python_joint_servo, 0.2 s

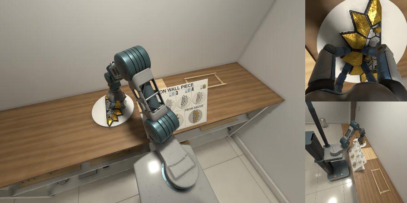R joints -12 -11 29 110 -8 37 -4, 570 226 48, 3 13 -99, 85 52 9, 51, tips 0 -35 157, 35 0 157, 0 34 157, -35 0 157. Torso joints 576. Base. Camera 12 141 741, 59 -19 -79, -30 -95 0
arm.servo_j([-0.217, -0.188, 0.510, 1.912, -0.131, 0.638, -0.067])
arm.gripper.move(0.051)
arm.move_thumb(0.000, -0.035, 0.157)
arm.move_index(0.035, 0.000, 0.157)
arm.move_middle(0.000, 0.034, 0.157)
arm.move_ring(-0.035, 0.000, 0.157)
torso.move(0.576)
base.move(0.000, 0.000, 0.000)

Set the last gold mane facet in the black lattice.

arm.servo_j([-0.217, -0.189, 0.516, 1.913, -0.130, 0.630, -0.067])
arm.move_thumb(0.000, -0.036, 0.157)
arm.move_index(0.036, 0.000, 0.157)
arm.move_middle(0.000, 0.035, 0.157)
arm.move_ring(-0.036, 0.000, 0.157)
